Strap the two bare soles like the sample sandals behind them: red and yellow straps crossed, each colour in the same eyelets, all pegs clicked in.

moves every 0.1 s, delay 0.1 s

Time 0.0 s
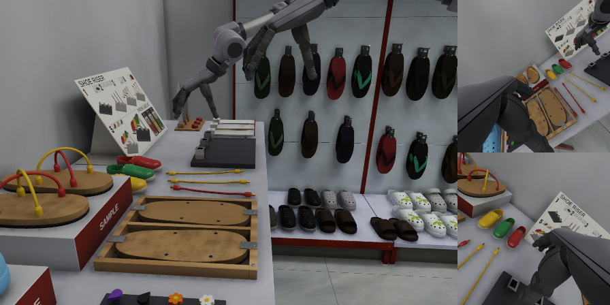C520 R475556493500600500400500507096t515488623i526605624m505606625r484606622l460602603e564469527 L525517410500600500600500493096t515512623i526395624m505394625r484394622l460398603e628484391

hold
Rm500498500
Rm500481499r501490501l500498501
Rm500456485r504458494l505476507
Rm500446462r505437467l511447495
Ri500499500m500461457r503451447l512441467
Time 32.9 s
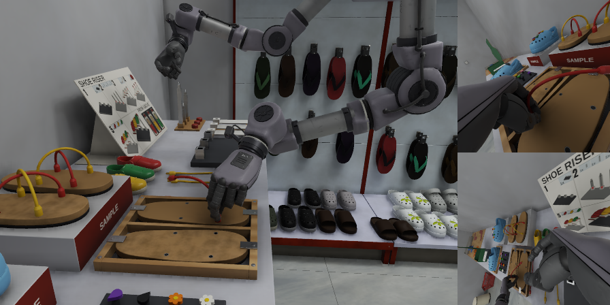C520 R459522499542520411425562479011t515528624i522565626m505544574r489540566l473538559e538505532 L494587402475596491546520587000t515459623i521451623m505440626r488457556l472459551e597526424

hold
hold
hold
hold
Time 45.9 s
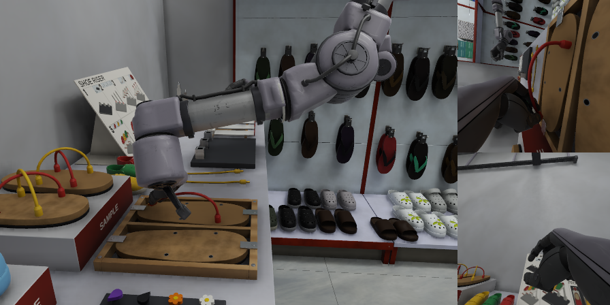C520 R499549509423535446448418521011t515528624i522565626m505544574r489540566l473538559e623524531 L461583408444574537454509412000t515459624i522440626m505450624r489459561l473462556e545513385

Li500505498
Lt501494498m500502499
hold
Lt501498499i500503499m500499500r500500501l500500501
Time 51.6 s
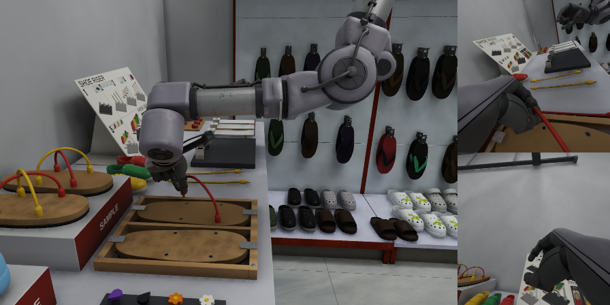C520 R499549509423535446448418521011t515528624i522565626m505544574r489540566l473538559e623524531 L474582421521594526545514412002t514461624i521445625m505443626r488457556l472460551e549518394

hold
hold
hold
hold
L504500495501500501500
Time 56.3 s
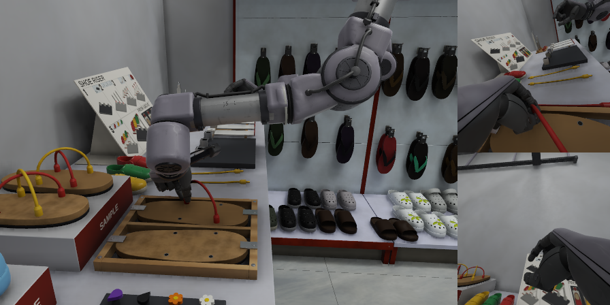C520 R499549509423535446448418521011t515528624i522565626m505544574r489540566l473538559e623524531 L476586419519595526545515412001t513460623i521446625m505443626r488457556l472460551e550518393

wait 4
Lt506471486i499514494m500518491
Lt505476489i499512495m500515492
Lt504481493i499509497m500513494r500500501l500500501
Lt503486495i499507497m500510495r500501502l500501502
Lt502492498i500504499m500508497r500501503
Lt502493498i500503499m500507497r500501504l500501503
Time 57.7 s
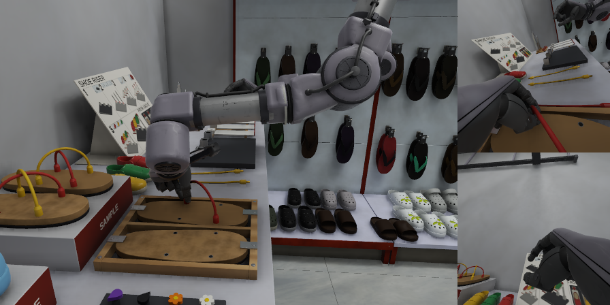C520 R499549510423536447446418521011t515528624i522565626m505544574r489540566l473538559e623524532 L476586419519595526545516412003t514462624i521445625m505443626r488459561l473461555e550518393

R501490532503502488500 L500499500t500512500i501488500m500489499l500501504
R500489536503503488500 L497497501t500509500i501493500m500493500r500500502
R499492538503505487500 L492492500
R497493541504507487500 L487487501
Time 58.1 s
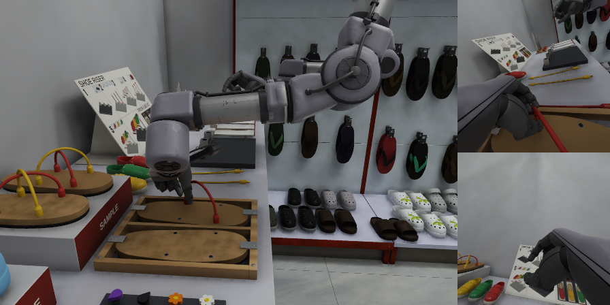C520 R499546523429551451434427520011t515528624i522565626m505544574r489540566l473538559e628522536 L476585419519594527545516412025t515473624i522432625m505433625r489460566l473463560e550518393

R495490547504510488500 L478479506498499501500
R494484556504513489500 L469470515495496501500
R493481560504513488500 L465464523492494501500
R494483557504511487500 L465464527490493501500
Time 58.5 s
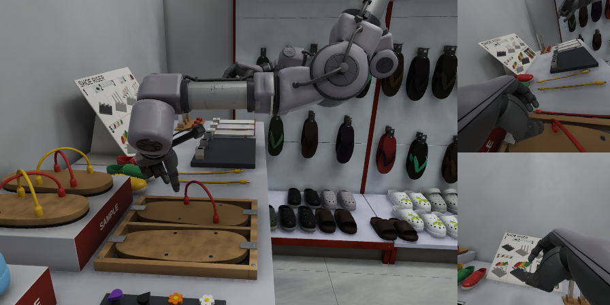C520 R498541544434565463425439526011t515528624i522565626m505544574r489540566l473538559e627522540 L466576422518595524547513413027t515474624i522432625m505432625r489460566l473463560e545517395

R495486555504510486500 L466465528489492501500
R496487555504509485500 L466465529488492501500
R496487554504509485500 L466465530488492501500
R496487553504509486500 L467466530489492501500
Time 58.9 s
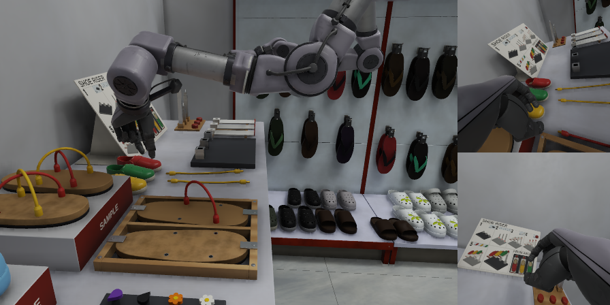C520 R496535569445579475418454533011t515528624i522565626m505544574r489540566l473538559e623518563 L451561433515598510557500418027t515474624i522432625m505432625r489460566l473463560e536516410

R495487553504509486500 L468466530489492501500
R495487553504508486500 L468467530488492501500
R496487553504508486500 L468467530488492501500
R496487552504508486500 L469468530489493501500
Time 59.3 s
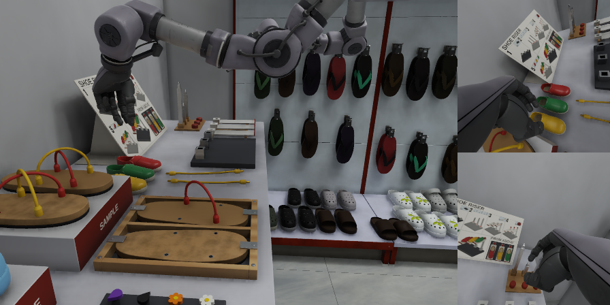C520 R494530592460591485414469542011t515528624i522565626m505544574r489540566l473538559e616504588 L437546446514599495567487427027t515474624i522432625m505432625r489460566l473463560e523507429

R496487553504508485500 L474472526489493501500
R495487553504508485500 L481480519491494502500
R496488553504508486500 L490490511494497501500
R496488551504508486500 L497497503
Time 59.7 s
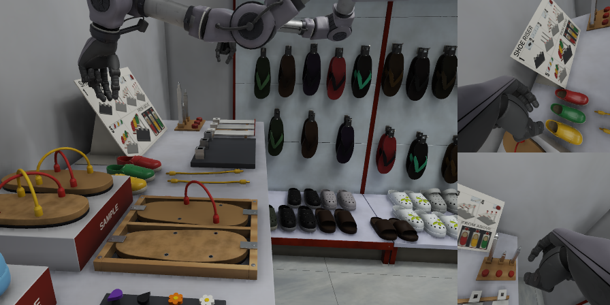C520 R493525616480598494415485551011t515528624i522565626m505544574r489540566l473538559e606492601 L425534456514597482574478437027t515474624i522432625m505432625r489460566l473463560e514494443

R496490541503507487500
R496493529503506489500
R498498516502504493500
R499500504501501497500
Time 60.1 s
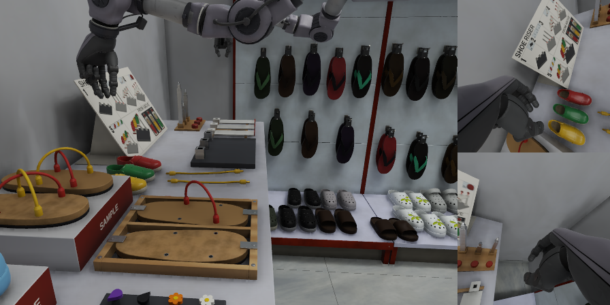C520 R492520635498600499420499559011t515528624i522565626m505544574r489540566l473538559e589494599 L424533457513597480574476437027t515474624i522432625m505432625r489460566l473463560e513492444

hold
hold
hold
hold
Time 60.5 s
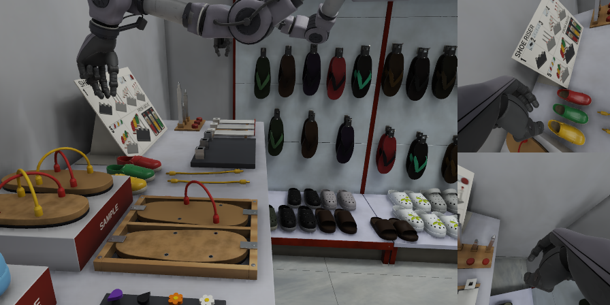C520 R492520636501600500420500560011t515528624i522565626m505544574r489540566l473538559e587495598 L425534457513597480574477437027t515474624i522432625m505432625r489460566l473463560e513492444

B500502501
B500509507
B500521517
B500535528
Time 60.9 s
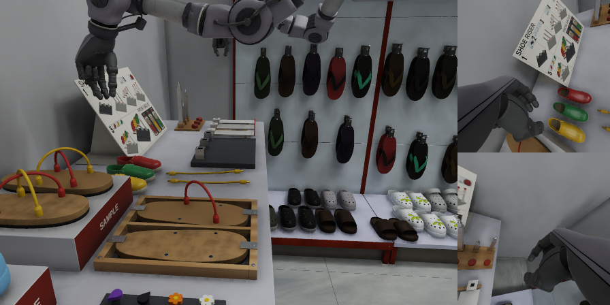C520 R490520633501600500419500559011t515528624i522565626m505544574r489540566l473538559e586495597 L425534453514597480575477438027t515474624i522432625m505432625r489460566l473463560e513492442

B499546536
B499554542
B499560548
B498562549
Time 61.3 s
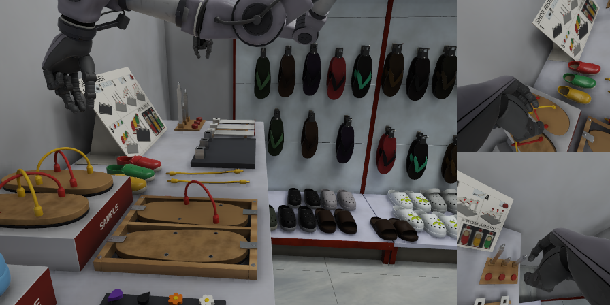C520 R469520598501600500413500549011t515528624i522565626m505544574r489540566l473538559e571495576 L426534412516597482582477447027t515474624i522432625m505432625r489460566l473463560e515492415

B498562549
B498558547
B499552542
B499544535
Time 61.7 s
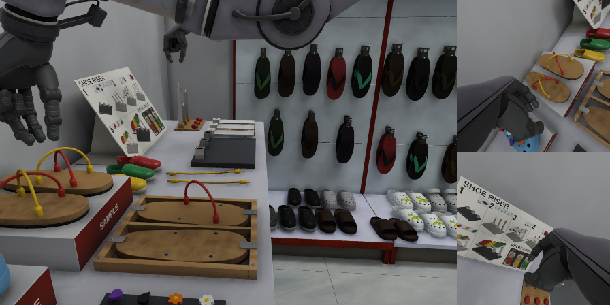C520 R450520551501600500407500536011t515528624i522565626m505544574r489540566l473538559e553495545 L434533361518597484589477460027t515474624i522432625m505432625r489460566l473463560e522493377

B500533526
B500519516
hold
R500499503
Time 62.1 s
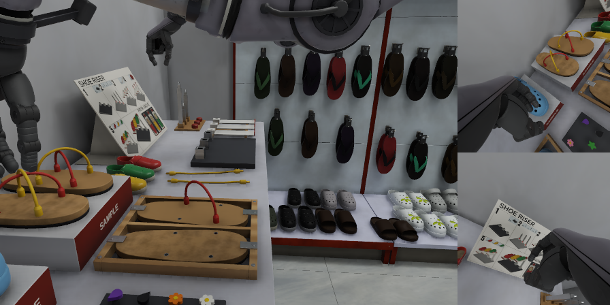C520 R443520528501600500404500530011t515528624i522565626m505544574r489540566l473538559e546495526 L441533337519597486591477466027t515474624i522432625m505432625r489460566l473463560e528493355

hold
hold
hold
hold
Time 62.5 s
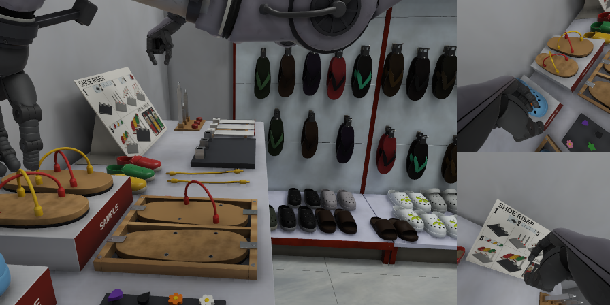C520 R444520529500600500405500530011t515528624i522565626m505544574r489540566l473538559e546495526 L440533338520597485591477466027t515474624i522432625m505432625r489460566l473463560e528492356

R501501500
R505509500
R510519500
R513531500
R513541500
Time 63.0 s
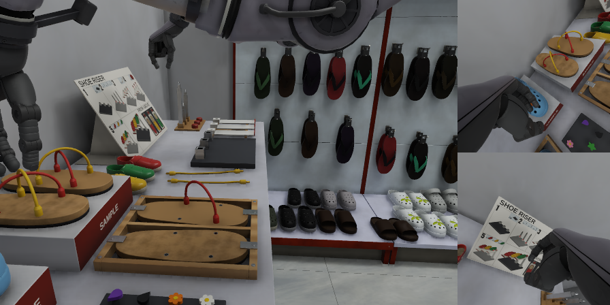C520 R446524529501600500404500530011t515528624i522565626m505544574r489540566l473538559e549496527 L440533338520597485591477466027t515474624i522432625m505432625r489460566l473463560e528492356

R510547500
R505547500
R501547500
R498548500
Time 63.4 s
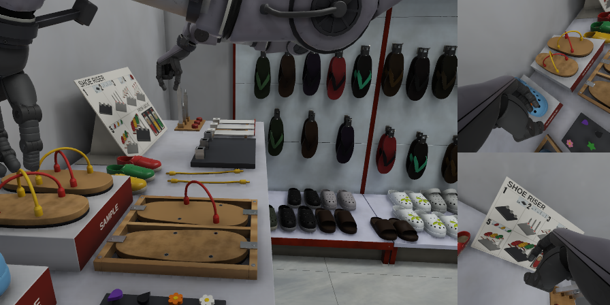C520 R450543530501600500404500530011t515528624i522565626m505544574r489540566l473538559e555503523 L441534338520597485591476466027t515474624i522432625m505432625r489460566l473463560e528492356

R495549501
R492547501
R490546501
R489545501
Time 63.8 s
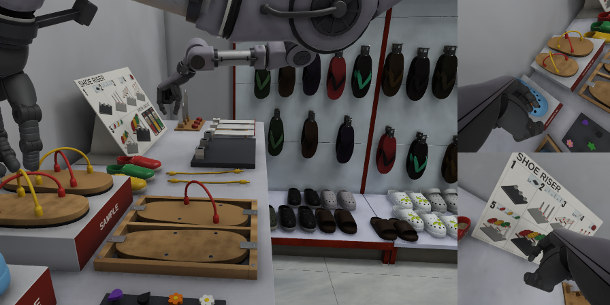C520 R448564530501600500404501530011t515528624i522565626m505544574r489540566l473538559e552511512 L441534338520597485591476466027t515474624i522432625m505432625r489460566l473463560e528493356

R490533501
R493522501
R496511501
hold
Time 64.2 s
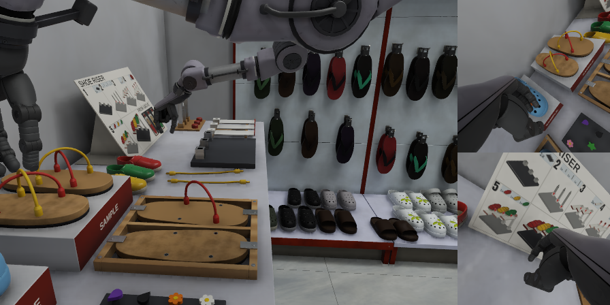C520 R444579530501600500404501529011t515528624i522565626m505544574r489540566l473538559e544513503 L440533338519597485591477466027t515474624i522432625m505432625r489460566l473463560e528493356

R500500500
hold
hold
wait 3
R499500502
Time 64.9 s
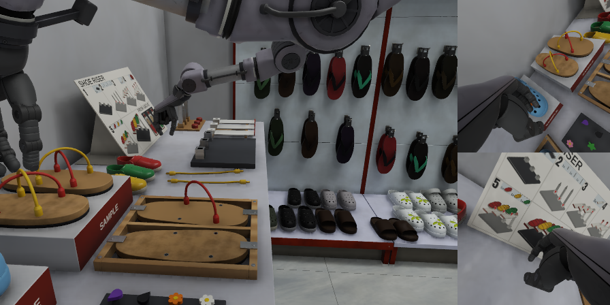C520 R444580530500600500404500530011t515528624i522565626m505544574r489540566l473538559e543513502 L440534338520597485591477466027t515474624i522432625m505432625r489460566l473463560e528492356

hold
hold
hold
R504498490498498500500
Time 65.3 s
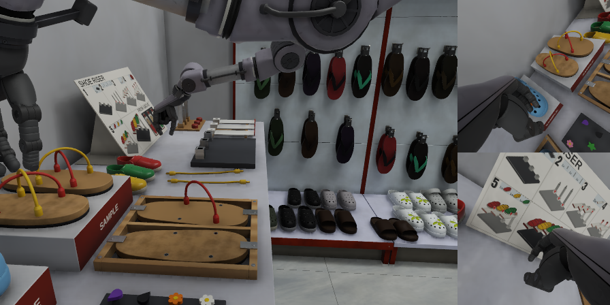C520 R444580531500600500404500530011t515528624i522565626m505544574r489540566l473538559e543512502 L440534338520597485591477466027t515474624i522432625m505432625r489460566l473463560e528492356

R507497478496495499500
R511497465494493499500
R513497455493492499500
R515497451493492498500
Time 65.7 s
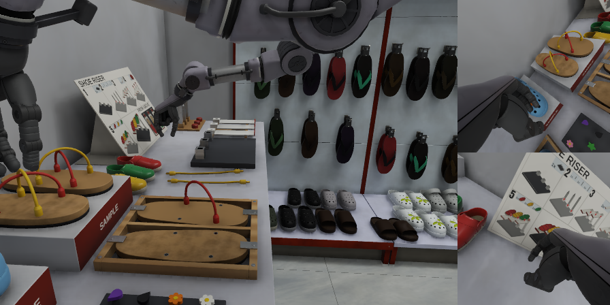C520 R447579519501600494403503522011t515528624i522565626m505544574r489540566l473538559e548514502 L440533338520597485591476466027t515474624i522432625m505432625r489460566l473463560e528492356

R515497450493492498500
R514498450492491498500
R514499451492491498500
R513499450492491499500
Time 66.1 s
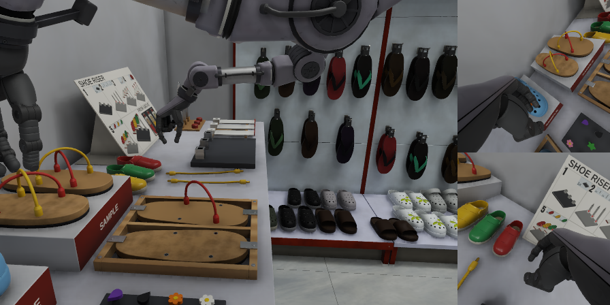C520 R454578497505599484401507509011t515528624i522565626m505544574r489540566l473538559e556519499 L441534338520597485591476466027t515474624i522432625m505432625r489460566l473463560e528492356

R513499451492492499500
R513499450493492498500
R513499450493492498500
R512500450492491498500
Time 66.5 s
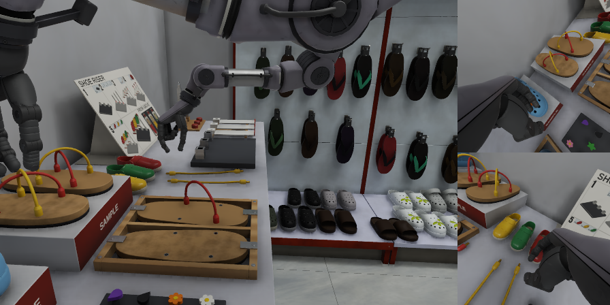C520 R460577475510596475400509496011t515528624i522565626m505544574r489540566l473538559e560523490 L440534338520597485591476466027t515474624i522432625m505432625r489460566l473463560e528492356

R513501450492491498500
R512501451493492499500
R513502450493492499500
R512504452493492498500
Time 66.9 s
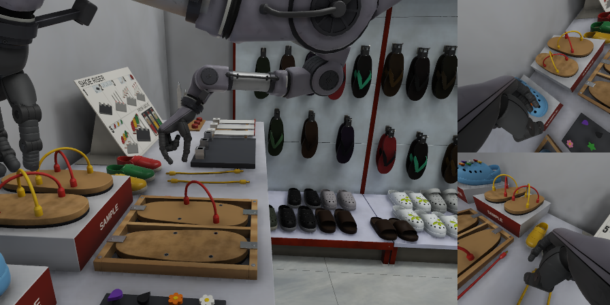C520 R466578453516593467402510482011t515528624i522565626m505544574r489540566l473538559e563526478 L440534338520597485591476466027t515474624i522432625m505432625r489460566l473463560e528492356

R511507455493492498500
R509509465493492499500
R506510478495494499500
R502507491497497499500
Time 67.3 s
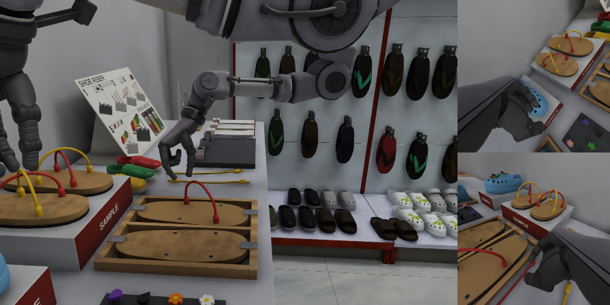C520 R471581436522589460405510470011t515528624i522565626m505544574r489540566l473538559e564527467 L441533338520597485591476466027t515474624i522432625m505432625r489460566l473463560e528492356

hold
hold
hold
hold
R500504501
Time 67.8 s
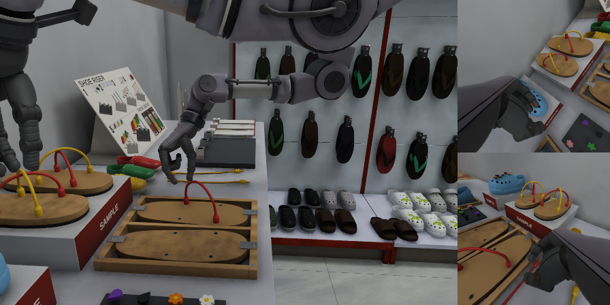C520 R471582434523588459406510468011t515528624i522565626m505544574r489540566l473538559e563527466 L440534338520597485591477466027t515474624i522432625m505432625r489460566l473463560e528492356

R500509502
R500513501501500500500
R500514500
R500513500
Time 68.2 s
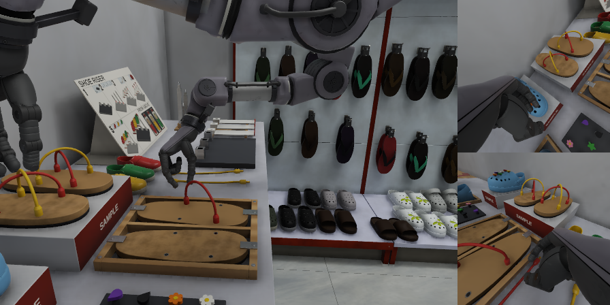C520 R471585435523588459406510468011t515528624i522565626m505544574r489540566l473538559e562527466 L440534338520597485591477466027t515474624i522432625m505432625r489460566l473463560e528492356

R500512500
R500510500
R501509500
R500507500
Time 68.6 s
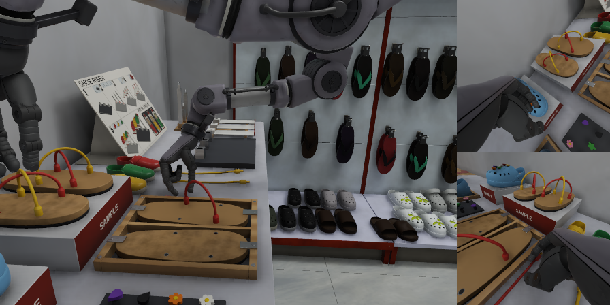C520 R471591435523588459406510468011t515528624i522565626m505544574r489540566l473538559e561527466 L440534338520597485591477466027t515474624i522432625m505432625r489460566l473463560e528492356

R500506500
R500504500
R500504500
hold
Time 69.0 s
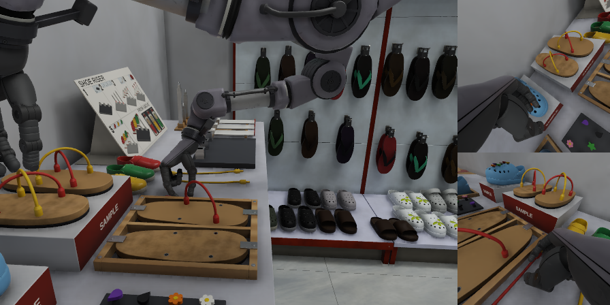C520 R471593435523588459406510469011t515528624i522564625m505544574r489540566l473538559e560527466 L440533338520597485591477466027t515474624i522432625m505432625r489460566l473463560e528492356

R500502501
R501502503500500500500
R501502504
R501502507i500502501
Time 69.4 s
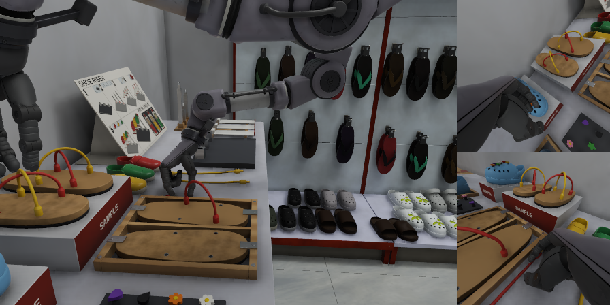C520 R471594435523588459406510469010t515528624i522563625m505544574r489540566l473538559e560527466 L440533338520597485591477466027t515474624i522432625m505432625r489460566l473463560e528492356

R502502509
R502501510i500503501
R502502511
R502502510
